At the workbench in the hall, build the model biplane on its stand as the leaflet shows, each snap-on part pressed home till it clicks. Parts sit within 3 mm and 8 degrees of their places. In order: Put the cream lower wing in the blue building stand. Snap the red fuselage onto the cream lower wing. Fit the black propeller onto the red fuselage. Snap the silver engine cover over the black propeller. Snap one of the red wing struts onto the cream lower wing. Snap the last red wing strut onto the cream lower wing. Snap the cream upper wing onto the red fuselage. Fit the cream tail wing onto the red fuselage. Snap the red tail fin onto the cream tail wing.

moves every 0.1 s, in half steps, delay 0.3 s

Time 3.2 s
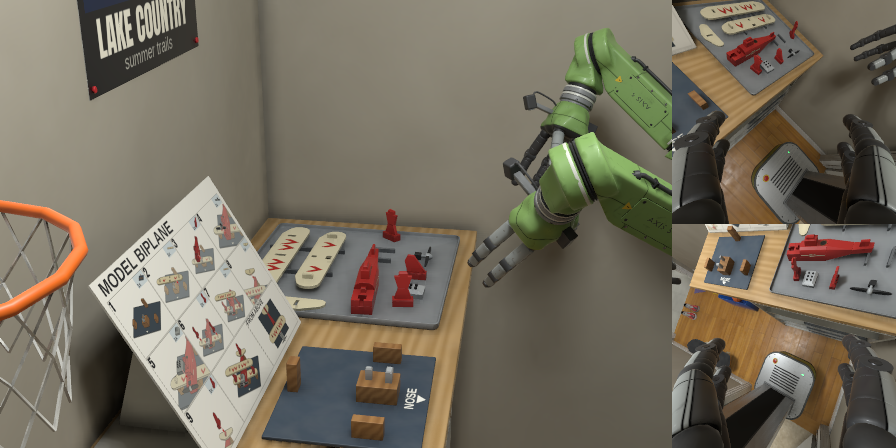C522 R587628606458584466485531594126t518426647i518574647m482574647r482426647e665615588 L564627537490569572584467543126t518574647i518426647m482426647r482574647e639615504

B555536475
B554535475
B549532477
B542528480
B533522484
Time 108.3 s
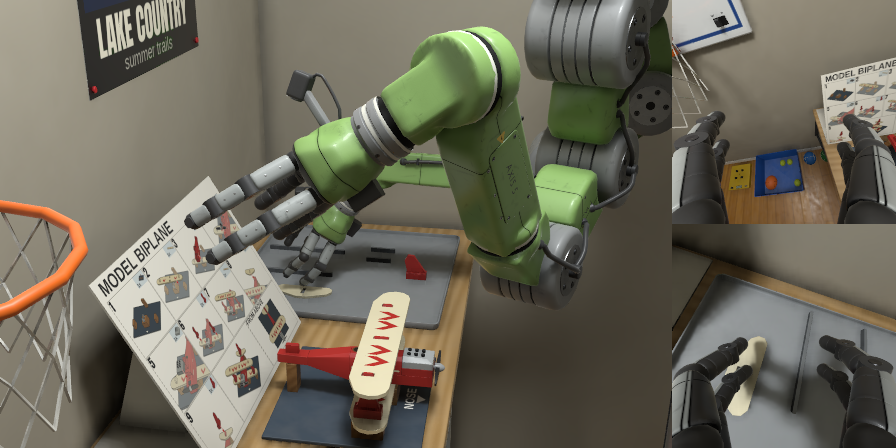C522 R478668617440579515497479598079t518452647i518548647m482548647r482453647e590612589 L475578440420558513532524592126t518574647i518426647m482426647r482574647e553603470

R502476486486512477500t500508494i500492493m500492493r500508494
R502476475477520461500t500511490i500488489m500488489r500511490
R503488467472526446500t500511488i500487485m500487485r500512486
R502492462471530439500t500511489i500492491m500492491r500509490
R504494463475530438500t500510498i500492500m500492500r500508500
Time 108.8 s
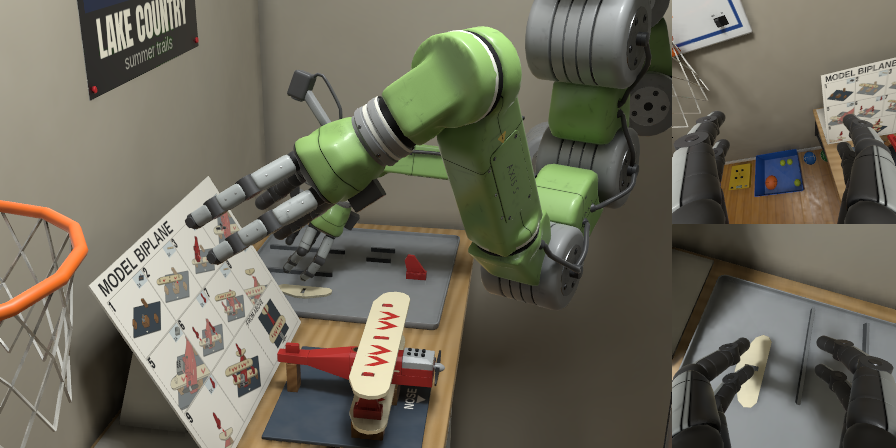C522 R478665615450585513501485599068t518457644i518542644m482542644r482458645e587609589 L476578440420558513532524592126t518574647i518426647m482426647r482574647e553603470

R505504472481524451500t500496504i500500498m500500498r500500498
R505512483488518467500t500497501i500499498m500499498r500502497
R507512492494508483500t500497496i500500496m500500496r500500495
R506502496t500504493r500501497
R504498500500500500500t500509494i500490496m500490496r500509496
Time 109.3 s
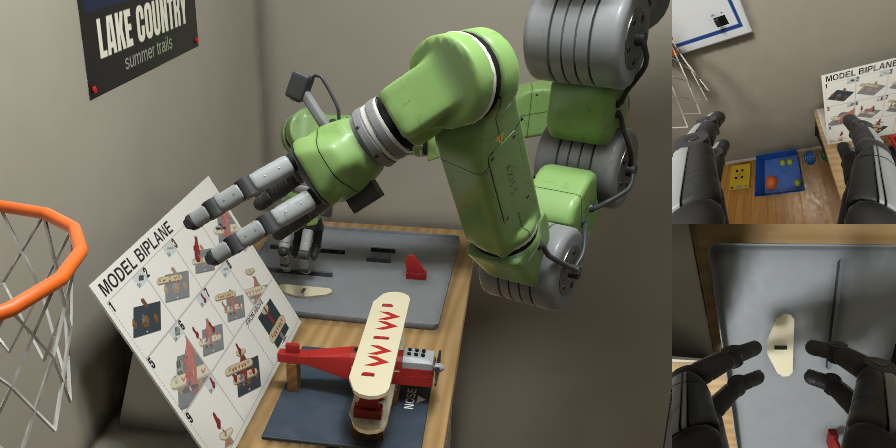C522 R480666606495600501521500598046t518467637i518530634m482530633r482469635e560593592 L475579440420558513532524592126t518574647i518426647m482426647r482574647e553603470

Rt500514493i500481491m500481491r500519491
R502502501t500499501i500499500m500499500r500501500
R502516501t500496502i500508503m500508503r500493503
R502534501r500488505
R504546500i500507502m500507502
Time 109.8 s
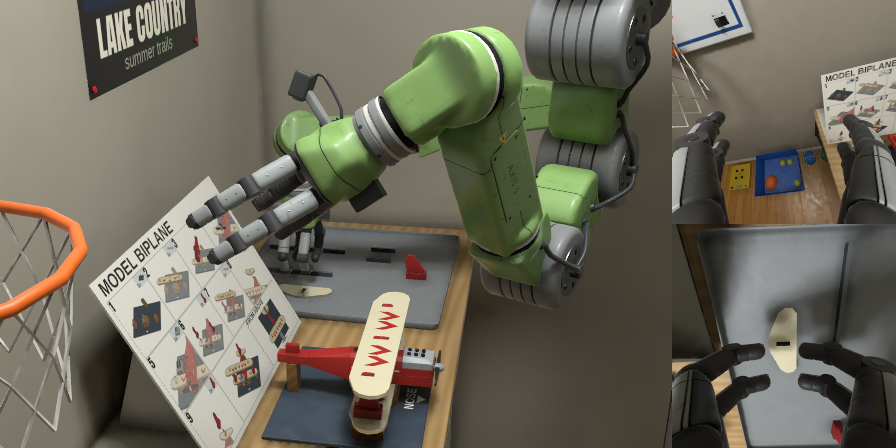C522 R481667606500600500524500597032t518474629i518522628m482522628r482477628e556590593 L476578440420558513532524592126t518574647i518426647m482426647r482574647e553603470

R504546500
R504540500
R502528501
R502514501
R502504501
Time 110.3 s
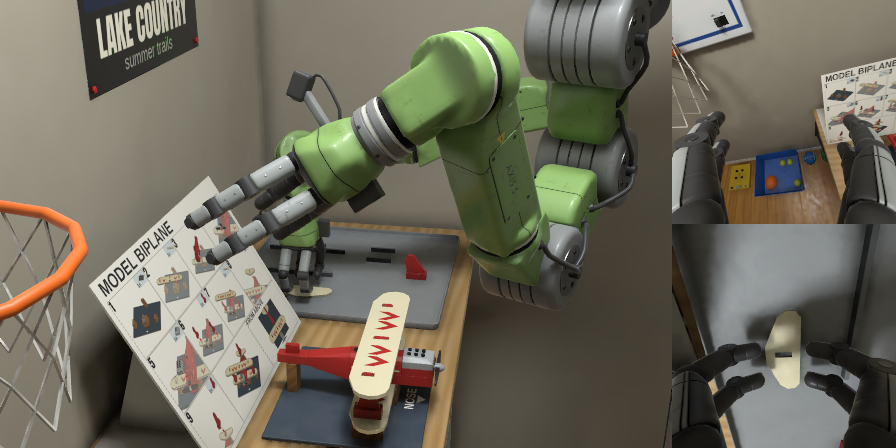C522 R481677605501600500523500597043t518470631i518530631m482529631r482471631e554593593 L475578440420558513532524592126t518574647i518426647m482426647r482574647e553603470

hold
hold
Rt500504500i500497500m500497500r500503500
Rt500510500i500492500m500492500r500508500
Rt500513500i500488500m500488500r500512500
Rt500503500i500497500m500497500r500503500
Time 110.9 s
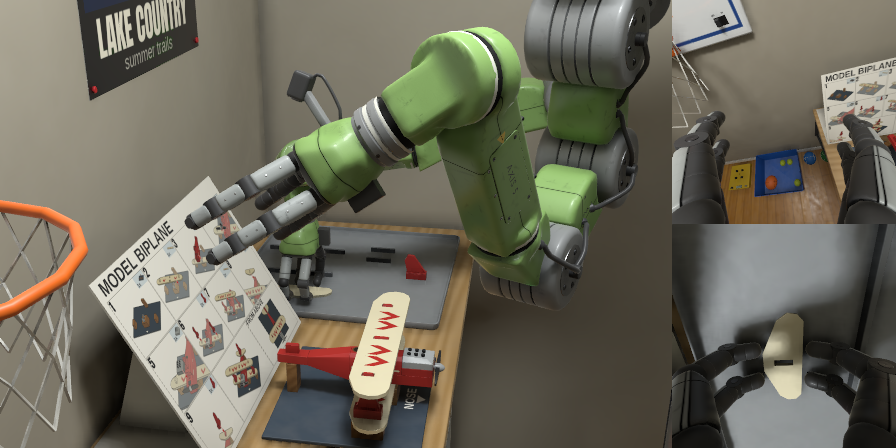C522 R481680605500600500524500597043t518470631i518530631m482530631r482471631e554594593 L475578440420558513532524592126t518574647i518426647m482426647r482574647e553603470

Rt500501497i500496498m500497498r500503498
Rt500503495i500492495m500492495r500507495
Rt500505496i500490495m500490495r500509495
Rt500503498i500494498m500495498r500506497
hold
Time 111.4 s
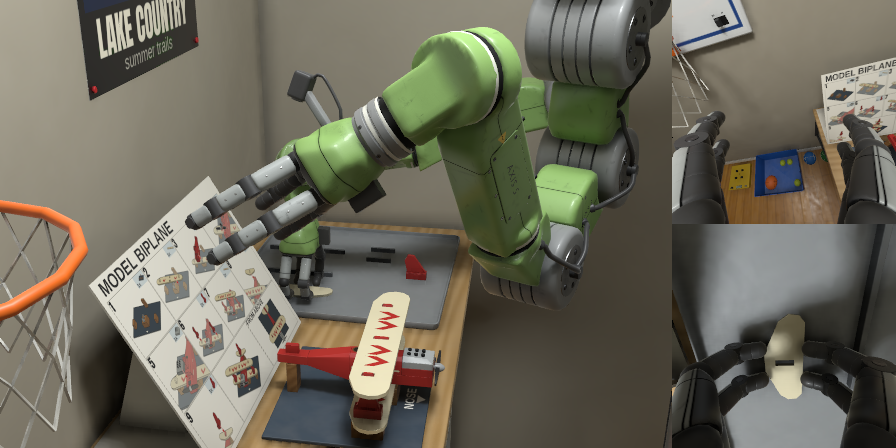C522 R481679605500600500523500597034t518476632i518526631m482525631r482475631e554594593 L476578440420558513532524592126t518574647i518426647m482426647r482574647e553603470

hold
R504476500499498502500
R503450499501496507500e528504494
R503426493505486524500e569532485
R507414483509474541500t500505498i500492497m500493497r500509496e600550476
R511410461512464550500i500491496m500491496r500510495e620552469
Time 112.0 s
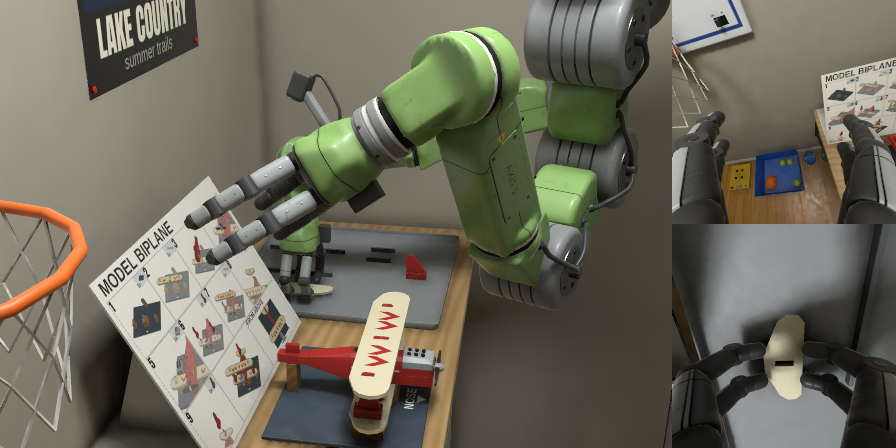C522 R481677605499600500523500597034t518475630i518525630m482525630r482475630e554594593 L475578440420558513532524592126t518574647i518426647m482426647r482574647e553603470

R509414441516458556500r500510496e619548466 Le500498500
R505432418519450555500
R503446402520446551500
R500460388522440541500
R499470379524436531500
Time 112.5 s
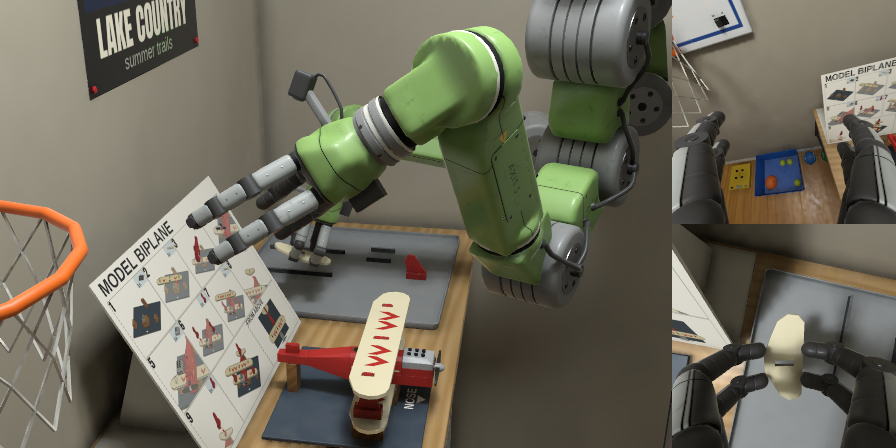C522 R481656596460592504496494600034t518475630i518525630m482525630r482475630e579604587 L476578440420558513532524592126t518574647i518426647m482426647r482574647e553603470

R500480373526432515500
R501486371529432497500
R495488373528434479500
R493492379527438466500
R492498382527444455500
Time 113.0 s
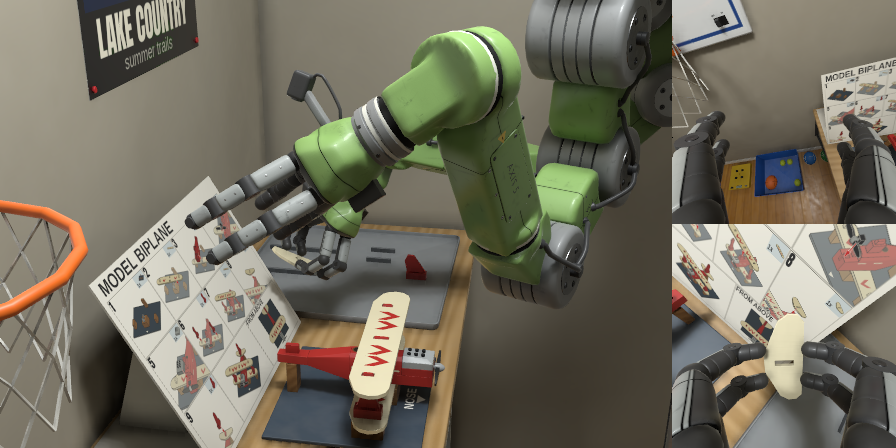C522 R480647566439579492449468580034t518475630i518525630m482525630r482475630e595610582 L476578440420558513532524592126t518574647i518426647m482426647r482574647e553603470

R493502385526448448500
R495508401523458449500
R496514419518468456500
R498524435515474463500
R501532460511482474500
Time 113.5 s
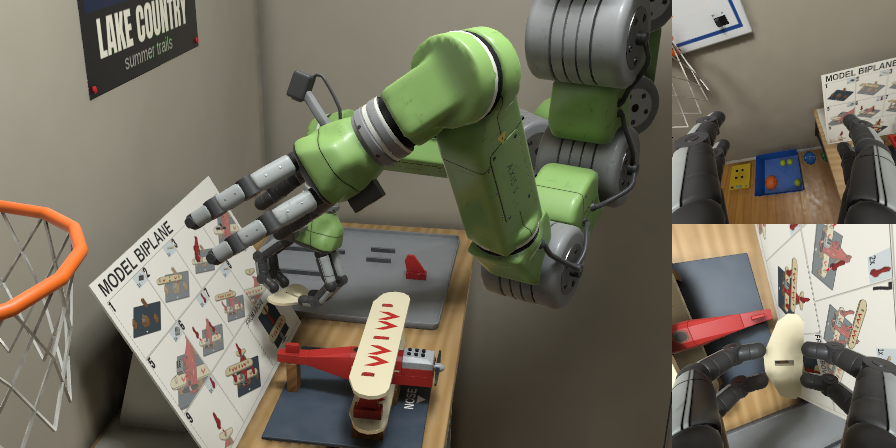C522 R480648535475596491409480536034t518475630i518525630m482525630r482475630e571598570 L475578440420558513532524592126t518574647i518426647m482426647r482574647e553603470

R503540482505490487500
R503530497
hold
Rt500504498i500493497m500493497r500508497
Rt500503499i500494498m500495498r500506498
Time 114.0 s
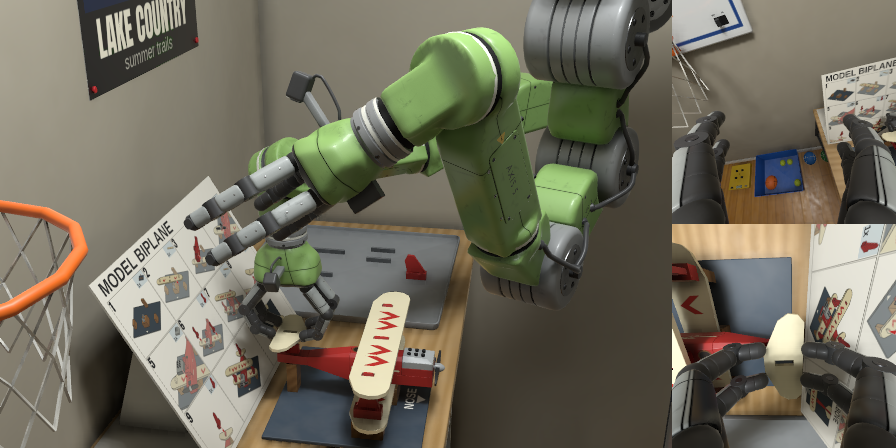C522 R480657524501600500402501519034t518475630i518525630m482525630r482475630e550583556 L475579440420558513532524592126t518574647i518426647m482426647r482574647e554603470

hold
hold
Rr500507497
R502498501
hold
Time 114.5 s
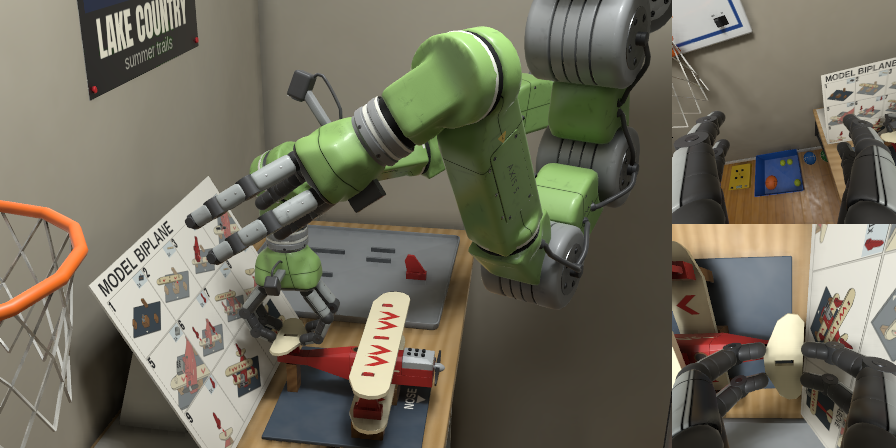C522 R480657524500600500402500519034t518475631i518525630m482525630r482475630e550583556 L475578440420558513532524592126t518574647i518426647m482426647r482574647e554603470

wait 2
R504504500
R505508498499498497500
R504508500
R504502502
R506506502
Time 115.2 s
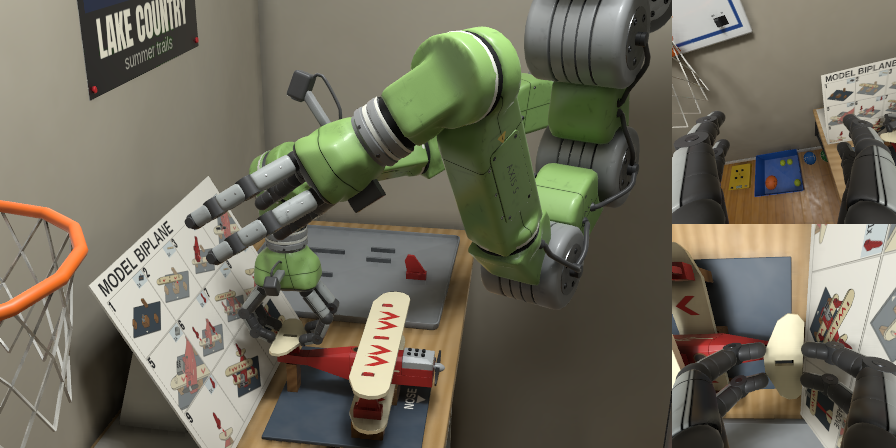C522 R480658523500600500402500519034t518475631i518525630m482525630r482475630e549583556 L475578440420558513532524592126t518574647i518426647m482426647r482574647e554603470

R504508502
R504510502
R504508500
Rt500504498i500493497m500493497r500508496
Ri500494497m500494497r500507497
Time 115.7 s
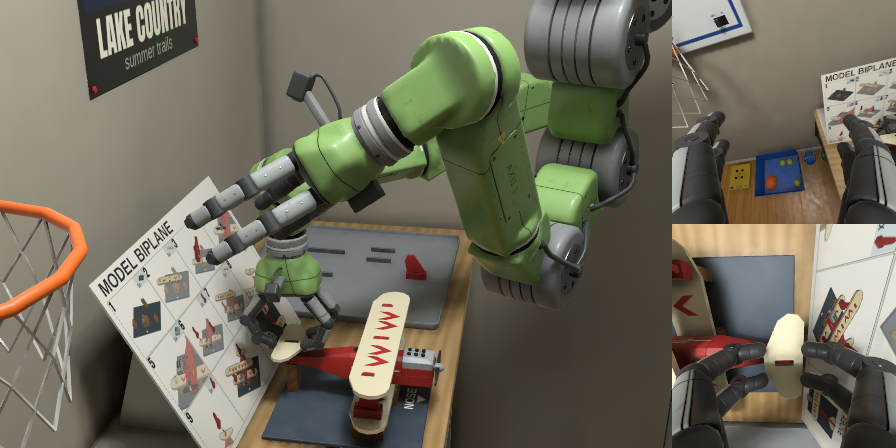C522 R480660523501600499402501518034t518475631i518525630m482525630r482475630e549584556 L475578440420558513532524592126t518574647i518426647m482426647r482574647e554603470

R502498501t500503499i500495498m500495498
R502498501t500504498i500493497m500494497r500508497
Ri500492497m500492497r500509496
Rt500503499i500495498m500496498r500505498
R502504501t500501500i500498500m500498500r500502500
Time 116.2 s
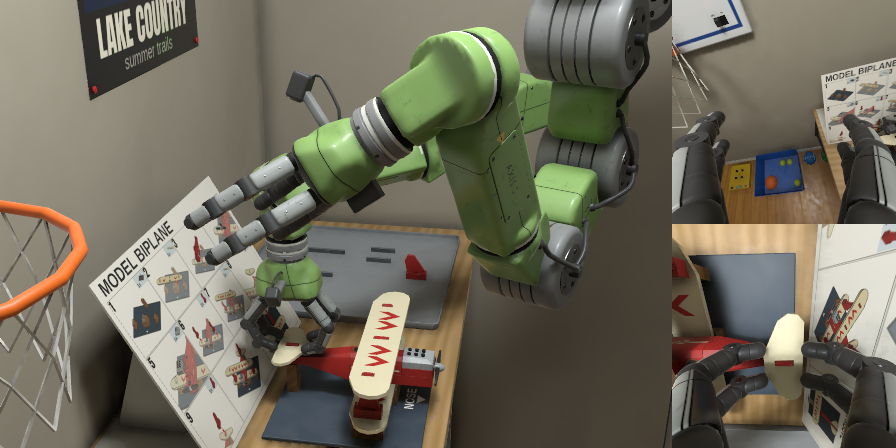C522 R480661523501600499402501518034t519475630i518525630m482525630r482475630e549584555 L475578440420558513532524592126t518574647i518426647m482426647r482574647e553603470

R502508501t500499500i500501500m500501500r500499500
R503508499t500498500i500502500m500502500
R503504499t500497500i500503500m500503500r500498500
R504502502t500497500i500503500m500503500r500497500
hold
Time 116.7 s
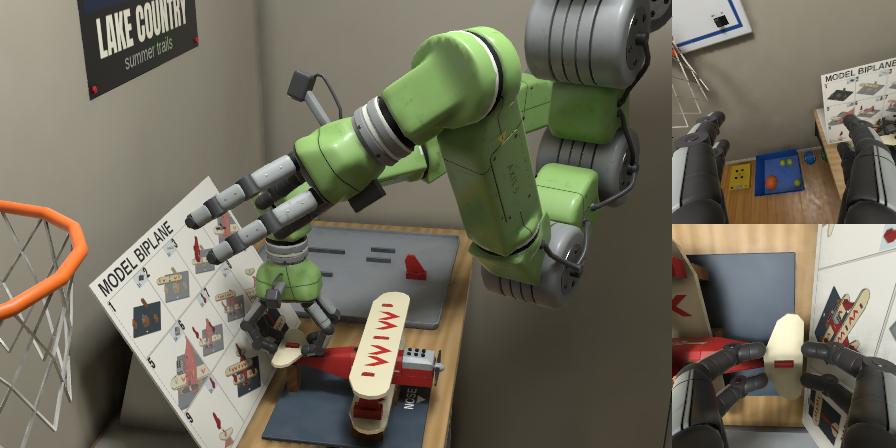C522 R480662523501600499402501518034t519475631i518525630m482525630r482474630e548584555 L476578440420558513532524592126t518574647i518426647m482426647r482574647e554603470

Ri500502500m500502500
Rt500499500
hold
hold
hold
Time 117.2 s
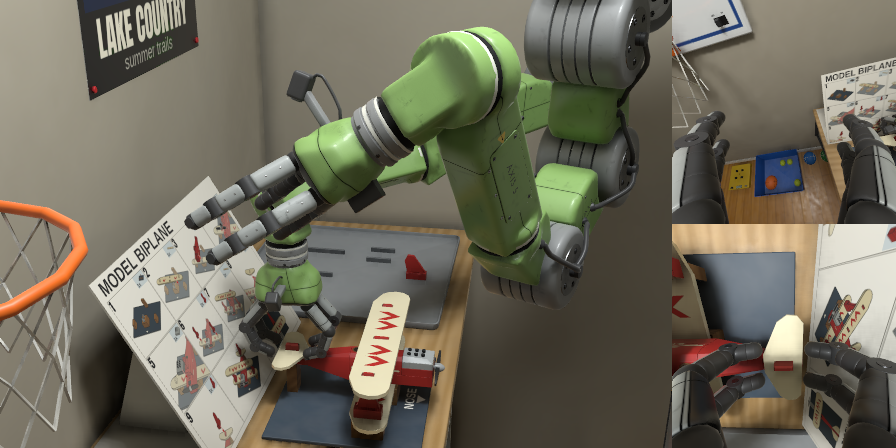C522 R480663523501600499402501518042t519471631i518529630m482529630r482471630e548584555 L475578440420558513532524592126t518574647i518426647m482426647r482574647e554603470

hold
R504498502
R506498502
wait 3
R504480502
R503460503
R505442509
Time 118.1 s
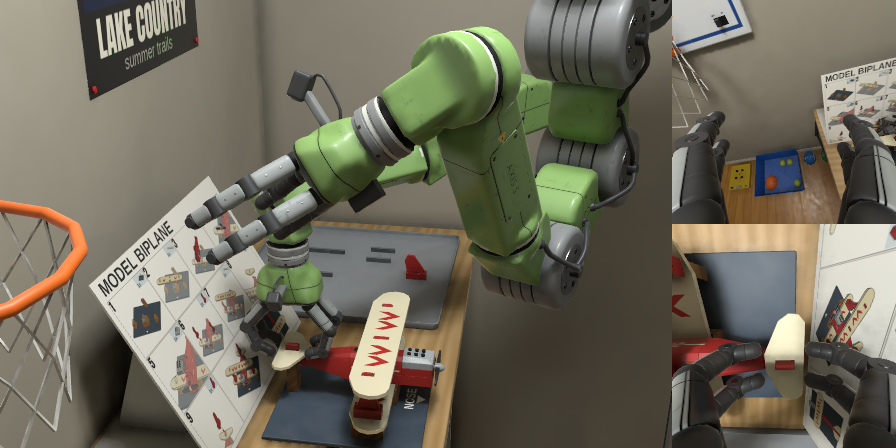C522 R480663523501600499402501518042t519471631i518529630m482529630r482471630e549585555 L475578440420558513532524592126t518574647i518426647m482426647r482574647e554603470

R511438515e513492510
R512446518e513496510 Le498502495
R511460515
R507480509
hold
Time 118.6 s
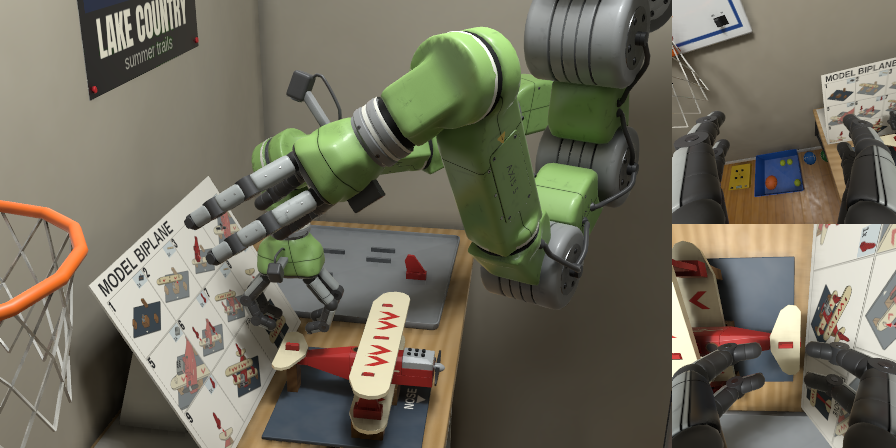C522 R481652525500600499402501518042t519471631i518529630m482529630r482471630e551583557 L475578440420558513532524592126t518574647i518426647m482426647r482574647e554603470

R503498503
hold
R504498502
Ri500500501m500500501
Rt500495506i500505506m500506506r500494506
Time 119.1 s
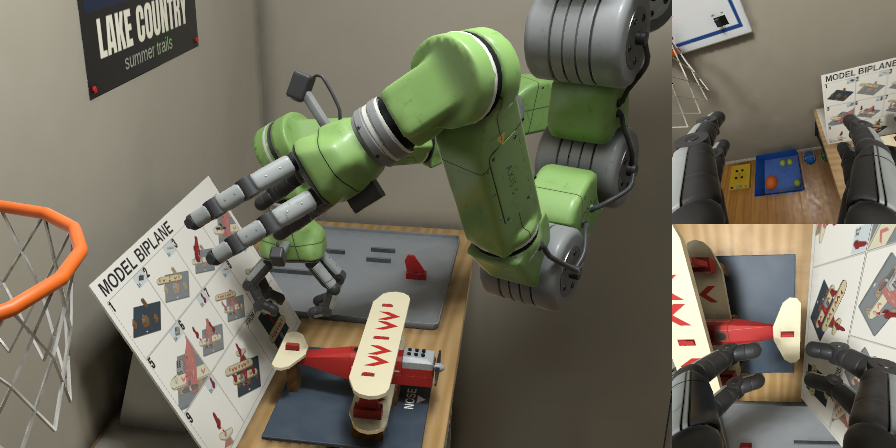C522 R482648527501600499402501518042t519471631i518529630m482529630r482471630e552583558 L475578440420558513532524592126t518574647i518426647m482426647r482574647e553603470

Rt500482514i500519514m500519514r500481514
Rt500470516i500535516m500535516r500465516
Rt500463510i500538510m500538510r500462510
Rr500474503
Rt500485499i500512499r500487499
hold
Ri500501500m500501500r500499500
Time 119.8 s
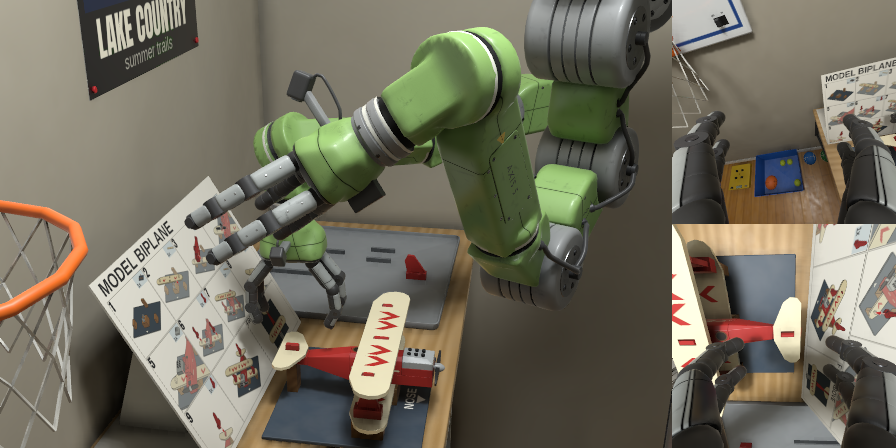C522 R482648527501600499402501518104t519442647i518562647m482562647r482439647e552582558 L475578440420558513532524592126t518574647i518426647m482426647r482574647e553603470

R505496504499498502500t500505500i500497500m500496500r500504500
R513486520496494509500t500511500i500491500m500491500r500510500
R525474540494490519500t500513500i500488500m500488500r500513500
R537464563492482529500t500510500i500489500m500488500r500512500
R545460575493476538500t500506500i500489500m500488500r500512500
